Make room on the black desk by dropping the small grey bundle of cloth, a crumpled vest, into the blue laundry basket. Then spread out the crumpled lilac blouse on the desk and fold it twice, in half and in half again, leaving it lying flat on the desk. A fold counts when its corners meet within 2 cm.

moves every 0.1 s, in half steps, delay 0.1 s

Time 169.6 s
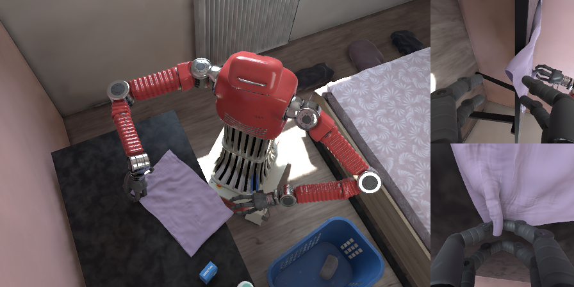C562 R419898392479595478572500430000t518491643i518505641m482505642r482495642e406840482 L529912384408538491462407496059t518538647i518462647m482462647r482538647e661863397

Rm500475485
R500498502r500526485
Rt500518491i500476486m500474484
Ri500475486r500527484
Rm500473484
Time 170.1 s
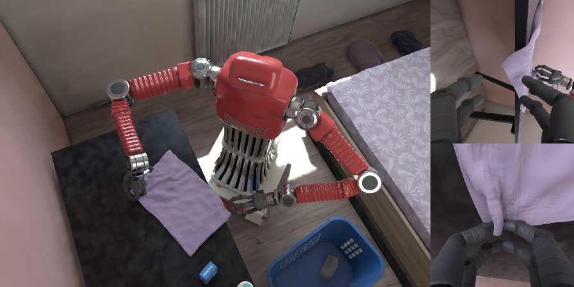C562 R418898392479595478572500430000t518491644i518506643m482505643r482495643e406840483 L529912384408538491462407496059t518538647i518462647m482462647r482538647e661863397

Rt500518490i500475485
Rt500519490i500474484r500527483
Rm500472483
hold
hold
Rm500472482r500528482
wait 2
R500492500502500504500
R502488500505500507500
R504482499510500513500
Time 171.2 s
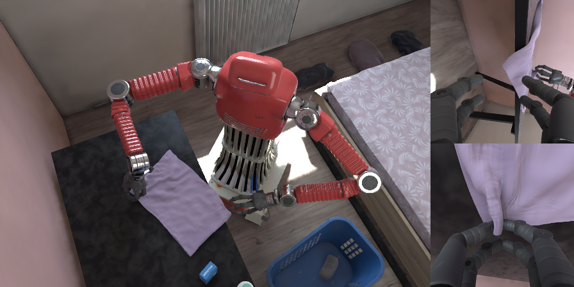C562 R418897392476595480572504431000t518491644i518506643m482505643r482495643e406839481 L529912384408538491462407496059t518538647i518462647m482462647r482538647e661863397

R504476499516502516500
R506474497518502518500
R506474497516500518500
R506480497512500515500
